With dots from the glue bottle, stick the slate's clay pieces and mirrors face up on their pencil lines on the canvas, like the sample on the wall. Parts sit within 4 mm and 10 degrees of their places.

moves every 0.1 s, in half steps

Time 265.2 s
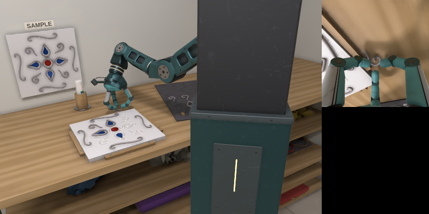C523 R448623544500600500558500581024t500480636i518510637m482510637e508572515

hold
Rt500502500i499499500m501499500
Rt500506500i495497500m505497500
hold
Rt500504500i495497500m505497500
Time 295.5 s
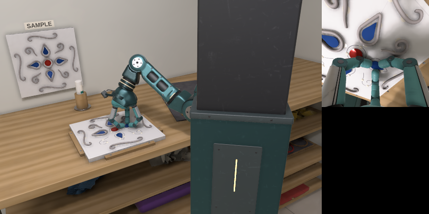C523 R463624502500600500584500555018t500482637i515509637m486508637e529599485

Rt500494500i505503500m494503500
Rt500494500i506504500m493504500
Rm495503500
hold
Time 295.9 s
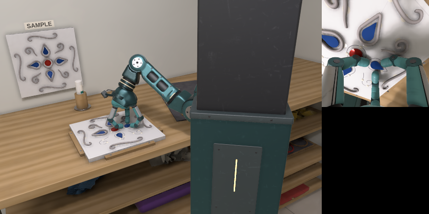C523 R463624502500600500584500555031t500476637i520512637m479512637e529599485

hold
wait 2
R500498500
R500488500
R500478500
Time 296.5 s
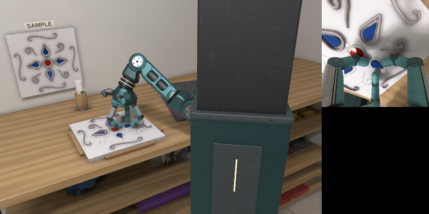C523 R463622502500600500584500555033t500475637i521512637m479512637e528599485

R500482500
hold
hold
hold
R495500496t500507500i495497500m505497500
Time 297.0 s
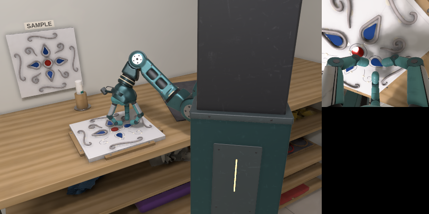C523 R463621502500600500584500555033t500475637i521512637m479512637e527598486

R486502491
R475502486
R468500481t500504500i495497500m505497500
R466498481i495497500m505497500
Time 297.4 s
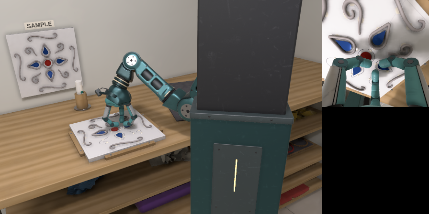C523 R457621499500600500584500555018t500483637i515509637m485509637e524597485

R466500481t500503500m505497500
R473502485t500504500i495497500m505497500
R483504488t500504500i495497500m505497500
R491508495t500505500i495497500m505497500
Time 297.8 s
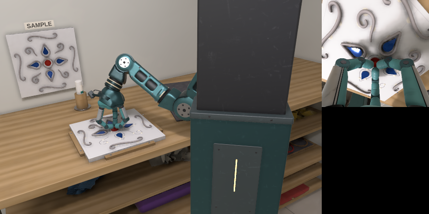C523 R452621496500600500584500555007t500487637i510506637m491505637e521596484

R498512499t500505499i495497499m505497499
R500514500t500505499i495497499m505497499
R500510500t500505500
R502506501t500503500i498499499m501499499
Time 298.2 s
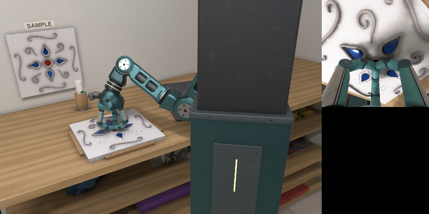C523 R452623496500600500584500555000t500492637i507504638m493504638e521596484

Rt500502498i496497497m505497497
R502502501t500503497i494497496m506496496
R499494504t500504497i493496496m507496496
R489488522
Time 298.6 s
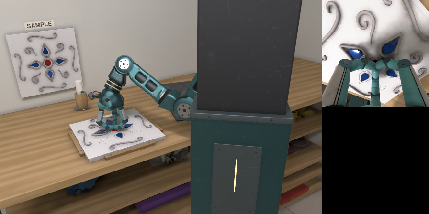C523 R452622497500600500584500555000t500492637i507504638m493504638e521596484

R478486541i493496495
R473492552
R475500551m507496495
R485508533
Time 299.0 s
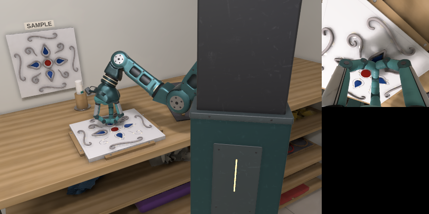C523 R447621507500600500584500555000t500492637i507504638m493504638e515592490

R494512511
R500512500t500502498i495497496m505497496
R501510498
Ri495497497
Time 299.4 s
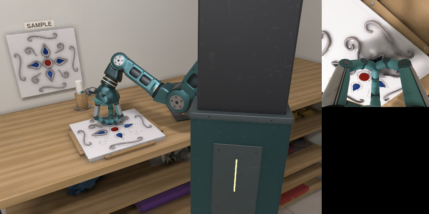C523 R446623508500600500584500555000t500492636i508504637m493504637e515591490

Rt500502499m505497497
R501502498
R501496492
R491490463
R480486433
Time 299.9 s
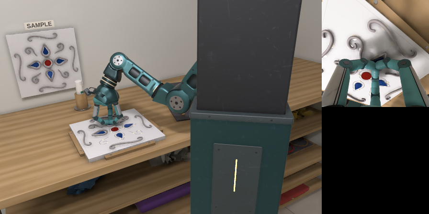C523 R445622504500600500584500555000t500492637i508504638m493504638e515592489

R476490417
R477500421
R486510453
R495514484
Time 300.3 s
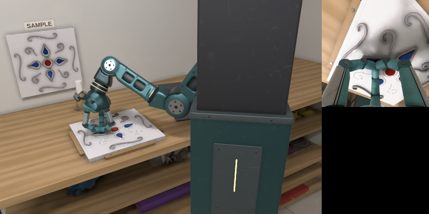C523 R441622489500600500584500555000t500492637i508504638m493504638e513592482

R500512500
R502510501
hold
hold
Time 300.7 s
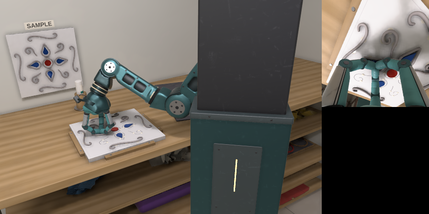C523 R440623489500600500584500555000t500492637i508504638m493504638e513592482

R502502501
R502496501
R502490501
R502484501
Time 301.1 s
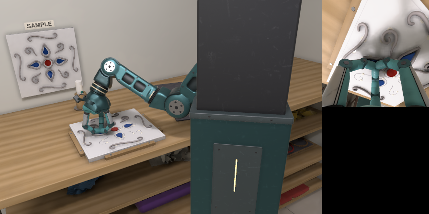C523 R441622489500600500584500555000t500492637i508504638m493504638e513592482

R500488500
hold
hold
hold
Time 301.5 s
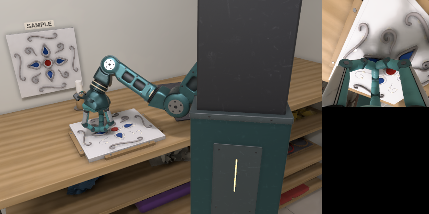C523 R441621489500600500584500555000t500492637i508504638m493504638e513592482

R536500493
R570500485
R586504480
R578504481
